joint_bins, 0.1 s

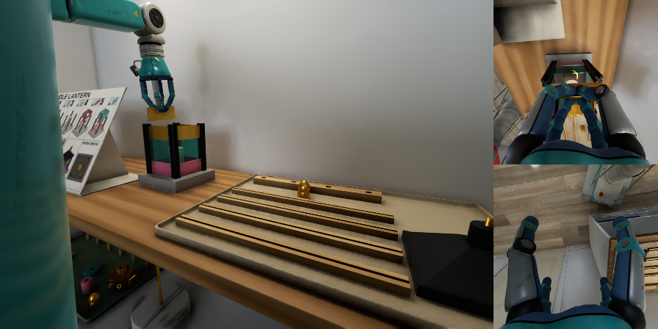R joints 107 78 -68 120 121 -99 10, 354 -246 1050, 0 0 -100, 50 86 0, 126, tips 0 -73 123, 72 0 123, 0 72 123, -72 0 123. L joints 77 110 -72 66 -74 93 41, 349 723 1010, 10 4 -99, 43 90 8, 3, tips 0 9 122, 8 0 122, 0 -8 122, -8 0 123. Torso joints 343. Base. Head 51 12. Camera 136 73 986, 61 76 -21, 78 -63 0

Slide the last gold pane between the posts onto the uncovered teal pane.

128 128 128 128 128 128 128 255 128 128 128 128 128 128 128 128 128 128 128 128 126 130 127 132 130 125 129 0 128 128 128 128 128 128 128 128 128 128 128 128 128 128 128 128 128 128
